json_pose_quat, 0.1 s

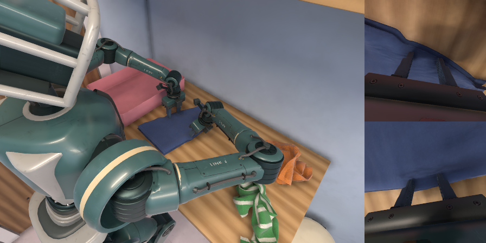R 475 -49 788, 3 38 -93, 100 -7 1, 49. L 489 111 781, -1 1 -100, 100 -7 -1, 50. Base. Camera -5 -410 1475, 51 47 -72, 69 -72 2
{"right": {"position": [0.475, -0.049, 0.788], "rotation": [0.130, -0.716, -0.671, -0.143], "gripper": 0.049}, "left": {"position": [0.489, 0.111, 0.781], "rotation": [0.005, -0.731, -0.683, 0.000], "gripper": 0.050}, "base": [0.000, 0.000, 0.000]}

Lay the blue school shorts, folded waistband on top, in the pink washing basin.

{"right": {"position": [0.476, -0.048, 0.786]}, "left": {"position": [0.489, 0.111, 0.777]}}
